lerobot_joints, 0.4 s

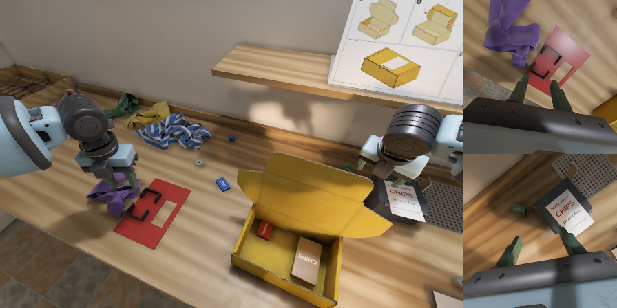R joints 115 61 -104 111 64 -84 98, 508 -385 148, 27 -31 -91, -71 -71 4, 74. L joints 104 52 -90 103 85 -86 51, 489 280 131, 0 0 -100, 0 -100 0, 43. Torso joints 454. Base. Head 0 46. Camera 165 0 571, 70 0 -71, 0 -100 0
{"right_j1.pos": 114.8, "right_j2.pos": 61.1, "right_j3.pos": -104.5, "right_j4.pos": 110.7, "right_j5.pos": 63.7, "right_j6.pos": -83.8, "right_j7.pos": 97.8, "right_grip.pos": 68, "left_j1.pos": 104.0, "left_j2.pos": 52.5, "left_j3.pos": -90.0, "left_j4.pos": 103.0, "left_j5.pos": 84.8, "left_j6.pos": -85.8, "left_j7.pos": 50.8, "left_grip.pos": 39, "t1.pos": 454.2, "forward.pos": 0.0, "left.pos": 0.0, "turn_left.pos": 0.0, "pan.pos": -0.1, "tilt.pos": 45.6}

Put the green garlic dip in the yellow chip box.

{"right_j1.pos": 110.1, "right_j2.pos": 51.0, "right_j3.pos": -106.1, "right_j4.pos": 101.9, "right_j5.pos": 57.6, "right_j6.pos": -89.4, "right_j7.pos": 116.6, "right_grip.pos": 68, "left_j1.pos": 104.0, "left_j2.pos": 52.5, "left_j3.pos": -90.0, "left_j4.pos": 103.0, "left_j5.pos": 84.8, "left_j6.pos": -85.8, "left_j7.pos": 50.7, "left_grip.pos": 39, "t1.pos": 454.3, "forward.pos": -0.1, "left.pos": 0.1, "turn_left.pos": 0.0, "pan.pos": -0.1, "tilt.pos": 45.6}
